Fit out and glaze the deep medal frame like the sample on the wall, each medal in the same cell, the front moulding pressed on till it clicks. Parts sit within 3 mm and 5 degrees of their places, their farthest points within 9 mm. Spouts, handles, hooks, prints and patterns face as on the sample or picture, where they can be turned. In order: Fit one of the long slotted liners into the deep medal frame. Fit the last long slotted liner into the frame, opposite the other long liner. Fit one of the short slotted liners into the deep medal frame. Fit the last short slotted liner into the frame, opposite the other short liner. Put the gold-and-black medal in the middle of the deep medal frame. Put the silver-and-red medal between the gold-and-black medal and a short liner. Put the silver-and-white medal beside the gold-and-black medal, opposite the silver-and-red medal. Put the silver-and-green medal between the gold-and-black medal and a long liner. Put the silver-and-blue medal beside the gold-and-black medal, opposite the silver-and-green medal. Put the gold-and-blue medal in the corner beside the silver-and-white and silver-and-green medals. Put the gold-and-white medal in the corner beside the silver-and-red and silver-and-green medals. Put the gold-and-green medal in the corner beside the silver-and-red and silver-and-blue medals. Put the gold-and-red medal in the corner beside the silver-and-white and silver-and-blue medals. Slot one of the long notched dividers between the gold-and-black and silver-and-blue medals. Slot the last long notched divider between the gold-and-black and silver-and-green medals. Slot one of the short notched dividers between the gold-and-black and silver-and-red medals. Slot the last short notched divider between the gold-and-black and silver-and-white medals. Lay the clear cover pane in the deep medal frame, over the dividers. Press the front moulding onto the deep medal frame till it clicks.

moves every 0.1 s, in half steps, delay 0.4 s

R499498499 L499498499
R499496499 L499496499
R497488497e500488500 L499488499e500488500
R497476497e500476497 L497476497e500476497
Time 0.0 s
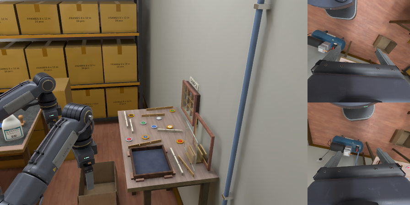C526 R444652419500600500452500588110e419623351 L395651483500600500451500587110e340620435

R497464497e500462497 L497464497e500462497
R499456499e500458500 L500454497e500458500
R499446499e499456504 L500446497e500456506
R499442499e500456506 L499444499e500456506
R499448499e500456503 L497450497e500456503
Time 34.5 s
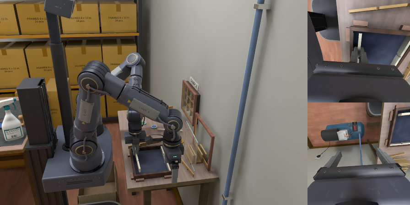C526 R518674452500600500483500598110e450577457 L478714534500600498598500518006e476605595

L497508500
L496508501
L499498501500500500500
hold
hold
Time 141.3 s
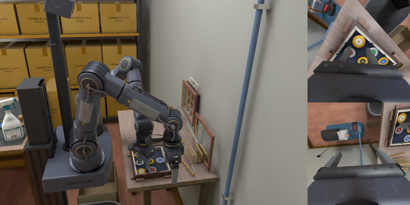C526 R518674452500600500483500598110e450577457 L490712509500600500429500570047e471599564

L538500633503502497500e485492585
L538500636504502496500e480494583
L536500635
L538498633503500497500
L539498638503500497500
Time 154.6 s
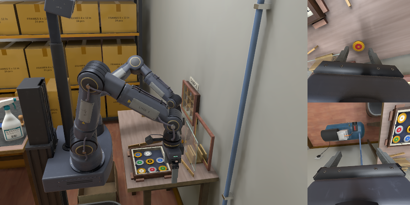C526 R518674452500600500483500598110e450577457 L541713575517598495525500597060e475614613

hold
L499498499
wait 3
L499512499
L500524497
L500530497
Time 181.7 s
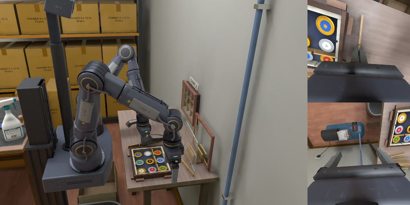C526 R518674452500600500483500598110e450577457 L487719565500600501465500594004e465594600

L500444486499468501500e466478508
L500454469500450500500e478480486
L501474441500440500500
L504492421499438499500
L504502410497434500500
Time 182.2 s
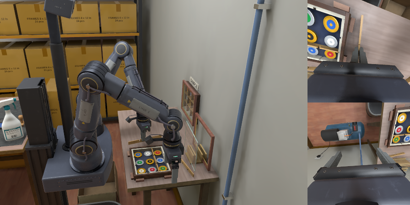C526 R518674452500600500483500598110e450577457 L488710564500600500461500592003e458590604

L506504408497434500500
L504504412499436501500
L506502411500434500500
L504502415499436499500
L504504418499438499500
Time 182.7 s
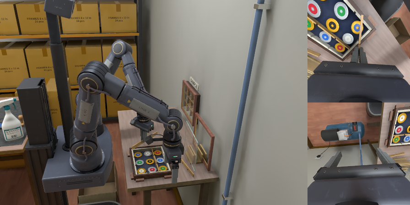C526 R518674452500600500483500598110e450577457 L489704551500600500425500566003e459587592

L504510438497448500500e506514444
L502518459497456500500e509514458
L499522482499466499500e509512469
L497522494500476500500e506510477
Le504508490
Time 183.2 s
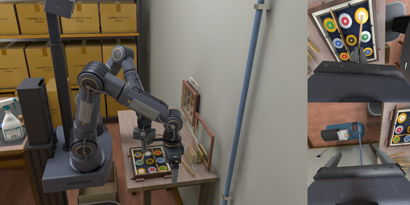C526 R518674451500600500483500598110e450577457 L491705526500600499400500509003e461589571

L500504503
hold
L499500501
hold
hold
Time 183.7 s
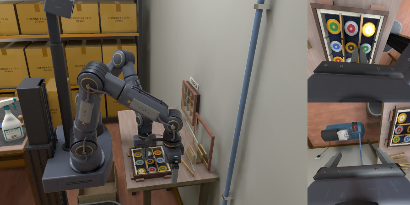C526 R518674451500600500483500598110e450577457 L491710520500600498402500482003e463592564

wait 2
L497500500
L497506500
L496508499e497502483
L497506500e493500482
L499504499
L499506501
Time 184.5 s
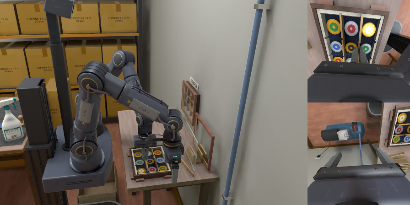C526 R518674452500600500483500598110e450577457 L491711520500600498402500482003e463592564

L500506503
L499506501
L499506501
L499506501
hold
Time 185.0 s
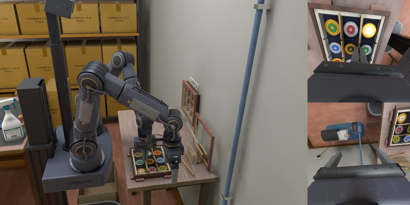C526 R518674451500600500483500598110e450577457 L491712520500600499402500482003e463592561

L499500501499498499500
hold
hold
L497504500500500500500
L497510500503500500500
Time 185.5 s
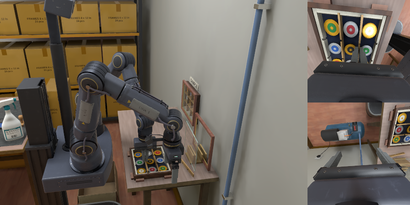C526 R518674451500600500483500598110e450577457 L491714520500600499402500482003e463593560

L497514500
L497514503
hold
hold
L497502500
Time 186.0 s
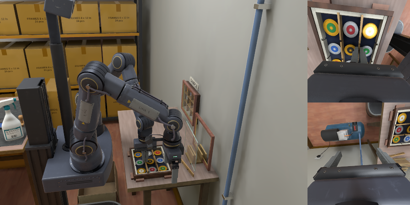C526 R518674452500600500483500598110e450577457 L491715520500600501402500482003e463594559

hold
hold
L497506503
L497510506
L496512510501500501500
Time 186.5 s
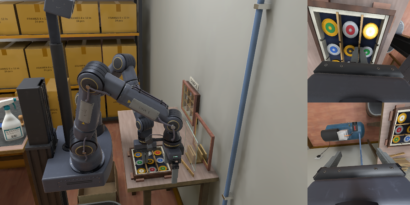C526 R518674452500600500483500598110e450577457 L491716520500600500402500482003e464594558

L496508513
L496508515503500500500
L494510520504500501500
L493510524
L491512531507500502500
